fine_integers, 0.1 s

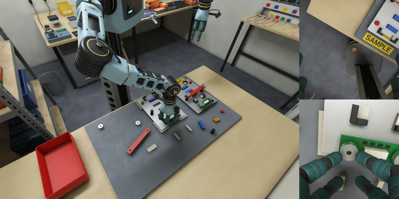R 453 -305 81, 8 -3 -100, 34 94 0, 15, tips 18 -16 131, 19 16 131, -19 16 131, -19 -16 131. L 436 183 315, 0 0 -100, 0 -100 0, 112, tips 19 66 131, 19 -66 131, -19 -66 131, -19 66 131. Base. Camera 550 -733 716, -29 60 -75, 91 42 -1
45332,-30492,8105,5256,30142,-230,1530,1843,-1590,13114,1857,1559,13081,-1857,1572,13132,-1857,-1553,13080,43607,18264,31474,-31412,-15,36,11170,1857,6612,13103,1857,-6615,13100,-1857,-6615,13100,-1857,6616,13100,0,0,0

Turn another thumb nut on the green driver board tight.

45444,-29427,8136,-4712,30237,193,1079,1843,-1490,13114,1857,1559,13181,-1857,1472,13132,-1857,-1653,13080,43581,18262,31496,-31413,-14,45,11170,1857,6612,13103,1857,-6616,13100,-1857,-6616,13100,-1857,6616,13100,-3,-2,0
